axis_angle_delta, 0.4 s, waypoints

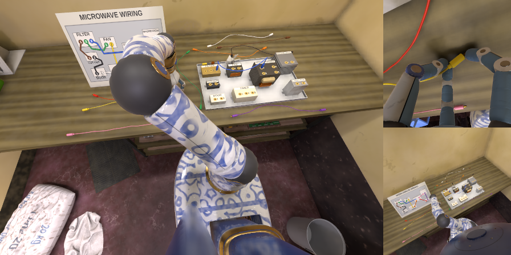R 457 189 865, -2 4 -100, -76 -65 -1, 22, tips 0 -7 146, 35 20 145, -8 5 147. Base. Head -7 66. Camera -1 144 1455, 41 -5 -91, -12 -99 0

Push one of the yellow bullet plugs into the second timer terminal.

position: 0.0 0.0 -0.2; rotation: 0.86 0.22 0.47 0.5; gripper: 2.1; thumb: 0.0 0.0 0.0; index: -0.2 -0.2 0.3; middle: 0.1 -0.1 0.0
